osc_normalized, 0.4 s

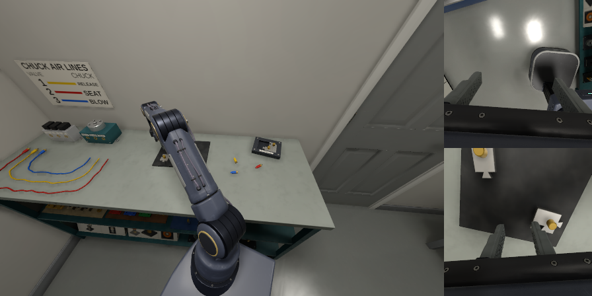R 555 -505 73, 0 0 -100, -63 78 0, 40. L 354 416 254, 0 0 -100, 0 -100 0, 110. Base. Head -66 45. Camera 6 -75 657, 29 -65 -71, -91 -40 0

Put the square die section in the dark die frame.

[-0.027, 0.057, -0.012, 0.000, 0.000, 0.000, 0.27, 0.000, 0.000, 0.000, 0.000, 0.000, 0.000, -1.00, 0.000, 0.000, 0.000, 0.000, 0.000]
